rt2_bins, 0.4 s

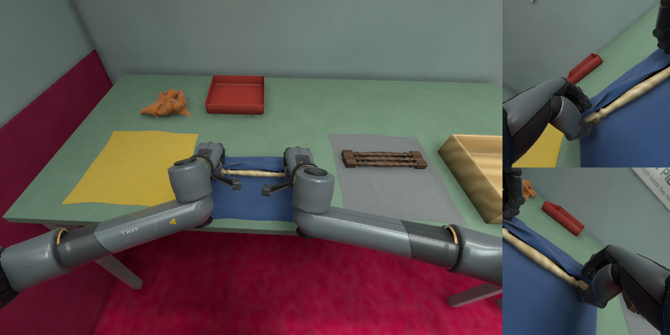R 560 -108 28, 35 -1 -94, 94 -5 35, 30, tips 17 24 123, 26 70 125, 6 71 124, -14 68 121. L 574 96 30, 32 -2 -95, -95 3 -32, 27, tips 17 -26 123, 25 -68 124, 6 -70 124, -14 -67 121. Base. Head 0 49. Camera 128 0 536, 66 0 -75, 0 -100 0

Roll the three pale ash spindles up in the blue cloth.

0 126 128 128 126 119 128 197 129 134 127 128 125 127 128 127 128 128 123 128 127 129 127 128 121 128 195 129 123 127 128 131 127 128 128 129 128 132 128 128 128 128 128 128
